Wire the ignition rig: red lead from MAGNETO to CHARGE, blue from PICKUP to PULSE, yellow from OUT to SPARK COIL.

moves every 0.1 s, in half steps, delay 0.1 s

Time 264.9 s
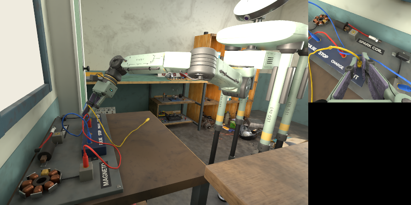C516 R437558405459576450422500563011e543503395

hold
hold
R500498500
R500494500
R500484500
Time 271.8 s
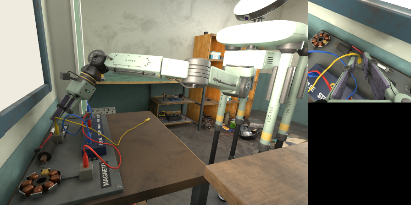C516 R424552379459577451422499563020e539511396

R558432553508498493500
R569434557513496489520
R579440564519494485500
R586454568524492481500
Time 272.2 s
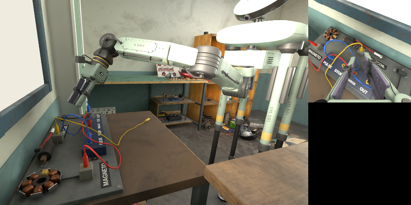C516 R437539390464582455421499562023e545502393

R592476571527492478500
R592500573530492477500
R596524575531492476500
R594542574530492477500
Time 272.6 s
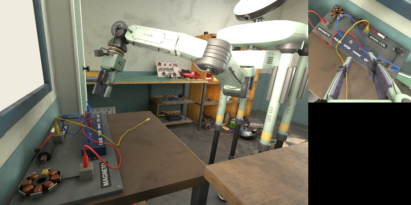C516 R455535405477593470418498557040e550497390

R593554572527492478500
R595560573528492481500
R593560572528494481500
R592562571528494481500
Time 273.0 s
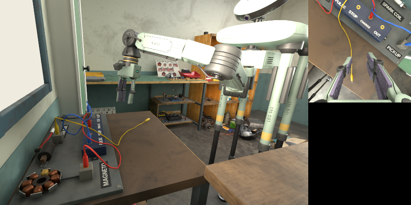C516 R474546420491599487415499553040e556501384

R584564567525494482500
R571564558522494484500e516554474
R554560544517496489500
R534552529513496493500
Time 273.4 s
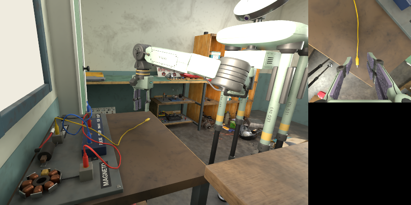C516 R490558432501600503413500549040e561510377

R519538515507498495500
R508520506
R503510504503500499500
hold
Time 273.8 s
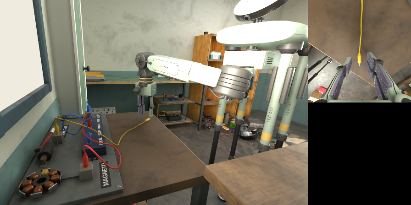C516 R494565435504600507413500548040e562516375

hold
hold
R500510500500500500480
R500522500
R500530500
